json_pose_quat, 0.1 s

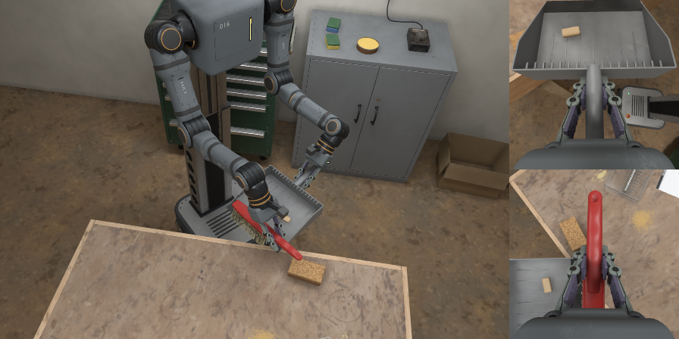R 662 -216 187, 53 7 -85, 12 -99 0, 20. L 498 17 117, 10 -70 -71, -99 -15 1, 20. Camera 1141 -682 1299, -51 39 -76, 59 81 3
{"right": {"position": [0.662, -0.216, 0.187], "rotation": [0.017, -0.959, -0.060, -0.277], "gripper": 0.020}, "left": {"position": [0.498, 0.017, 0.117], "rotation": [0.252, 0.701, -0.602, 0.286], "gripper": 0.020}}

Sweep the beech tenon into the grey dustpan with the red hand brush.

{"right": {"position": [0.641, -0.270, 0.187], "rotation": [0.014, -0.961, -0.043, -0.273], "gripper": 0.000}, "left": {"position": [0.477, 0.025, 0.112], "rotation": [0.261, 0.704, -0.584, 0.309], "gripper": 0.000}}
